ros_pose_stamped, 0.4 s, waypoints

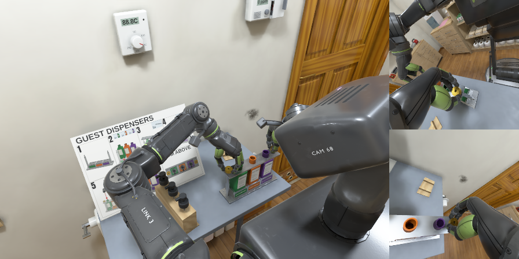R 406 -270 1046, 0 2 -100, 88 -48 -1, 14, tips 18 33 124, 24 60 124, 5 64 125, -10 41 56, -22 42 51. L 406 -68 1046, -1 -1 -100, 68 73 -1, 16, tips 18 -33 124, 24 -66 126, 5 -61 125, -10 -42 56, -22 -41 51. Base. Camera -63 295 1625, 72 -37 -58, -48 -87 -4
right_pose: {position: {x: 0.4061, y: -0.2704, z: 1.0456}, orientation: {x: -0.860, y: -0.510, z: -0.006, w: 0.008}}
right_gripper: {position: 0.0140}
right_thumb: {thumb_x: 0.0183, thumb_y: 0.0331, thumb_z: 0.1236}
right_index: {index_x: 0.0237, index_y: 0.0598, index_z: 0.1240}
right_middle: {middle_x: 0.0052, middle_y: 0.0644, middle_z: 0.1250}
right_ring: {ring_x: -0.0101, ring_y: 0.0412, ring_z: 0.0563}
right_little: {little_x: -0.0219, little_y: 0.0418, little_z: 0.0513}
left_pose: {position: {x: 0.4065, y: -0.0680, z: 1.0458}, orientation: {x: -0.365, y: -0.931, z: 0.007, w: 0.000}}
left_gripper: {position: 0.0159}
left_thumb: {thumb_x: 0.0179, thumb_y: -0.0328, thumb_z: 0.1238}
left_index: {index_x: 0.0245, index_y: -0.0659, index_z: 0.1257}
left_middle: {middle_x: 0.0048, middle_y: -0.0614, middle_z: 0.1249}
left_ring: {ring_x: -0.0098, ring_y: -0.0416, ring_z: 0.0563}
left_little: {little_x: -0.0218, little_y: -0.0414, little_z: 0.0511}
base: {forward: 0.0000, left: 0.0000, turn_left: 0.000}

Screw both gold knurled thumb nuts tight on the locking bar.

right_pose: {position: {x: 0.4043, y: -0.2744, z: 1.0432}, orientation: {x: -0.898, y: -0.441, z: 0.000, w: 0.004}}
right_gripper: {position: 0.0249}
right_thumb: {thumb_x: 0.0181, thumb_y: 0.0276, thumb_z: 0.1238}
right_index: {index_x: 0.0241, index_y: 0.0658, index_z: 0.1242}
right_middle: {middle_x: 0.0053, middle_y: 0.0692, middle_z: 0.1250}
right_ring: {ring_x: -0.0093, ring_y: 0.0405, ring_z: 0.0575}
right_little: {little_x: -0.0218, little_y: 0.0406, little_z: 0.0520}
left_pose: {position: {x: 0.4052, y: -0.0689, z: 1.0451}, orientation: {x: -0.436, y: -0.900, z: -0.002, w: 0.003}}
left_gripper: {position: 0.0292}
left_thumb: {thumb_x: 0.0181, thumb_y: -0.0247, thumb_z: 0.1239}
left_index: {index_x: 0.0243, index_y: -0.0714, index_z: 0.1256}
left_middle: {middle_x: 0.0049, middle_y: -0.0688, middle_z: 0.1248}
left_ring: {ring_x: -0.0098, ring_y: -0.0406, ring_z: 0.0587}
left_little: {little_x: -0.0214, little_y: -0.0395, little_z: 0.0530}
